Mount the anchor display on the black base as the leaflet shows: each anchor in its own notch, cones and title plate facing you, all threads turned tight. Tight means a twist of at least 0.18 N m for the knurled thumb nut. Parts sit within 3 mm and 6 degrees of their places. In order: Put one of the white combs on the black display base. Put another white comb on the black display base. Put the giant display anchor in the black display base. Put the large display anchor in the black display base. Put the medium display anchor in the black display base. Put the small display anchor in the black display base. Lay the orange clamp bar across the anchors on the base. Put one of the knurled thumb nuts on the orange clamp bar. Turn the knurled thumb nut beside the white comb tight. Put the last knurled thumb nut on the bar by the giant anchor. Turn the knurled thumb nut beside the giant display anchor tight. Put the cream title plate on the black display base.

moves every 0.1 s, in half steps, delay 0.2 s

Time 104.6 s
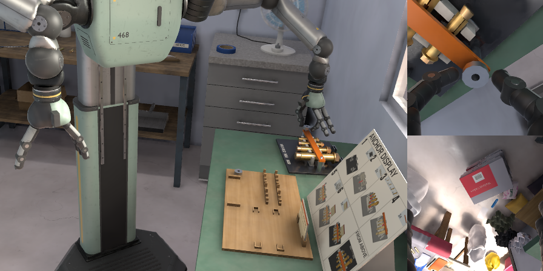C526 R423635484500600500582500558126t500425645i523574647m500574647r477574647e358530500 L619677651500600500426500567033t500527645i523397629m500476646r477399631e568563687

L498500501500390500500r500497497
L498502501500398500500
L496500500500438500500
L497498502500478500500
hold
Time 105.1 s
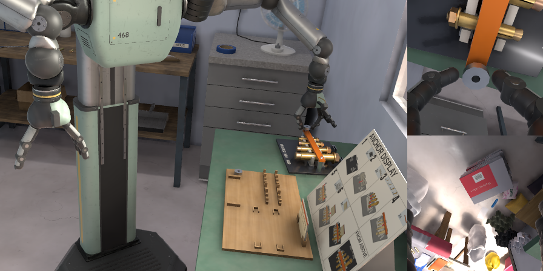C526 R423635484500600500582500558126t500425645i523574647m500574647r477574647e358530500 L619677651500600500405500470033t500527645i523397629m500476646r477399631e569563687

L498498501
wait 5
Lt500496499m500503500r500498498
Lt500494499m500505500
Lt500494500
Lt500495500m500505500
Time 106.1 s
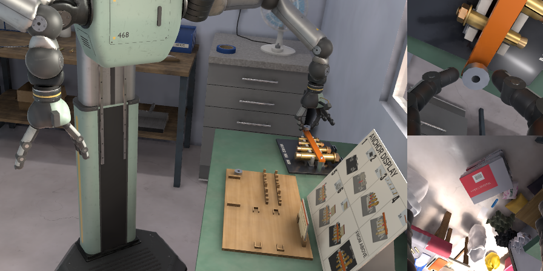C526 R423635484500600500582500558126t500425645i523574647m500574647r477574647e358530500 L619677651500600500408500461032t500526645i523397629m500476646r477400631e569563687

Lt500501500m500505500
L499498503t500499500m500501500
Lt500495498i500502501m500507497r500498498
Lt500490497i500505504m500512495r500502501
Lt500488496i500506505m500515494r500505504
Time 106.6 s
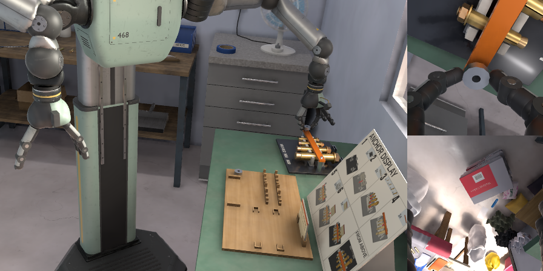C526 R423635484500600500582500558126t500425645i523574647m500574647r477574647e358530500 L619677651500600500408500461024t500523645i523397629m500481647r477400632e569563687

Li500506505m500514495r500506505
L498496501500526500500t500488496i500506505r500504503
L498496501499570498500i500507505r500503502
L498496501499600498500i500507504
L498496501500610500500i500507504r500502501e501502502
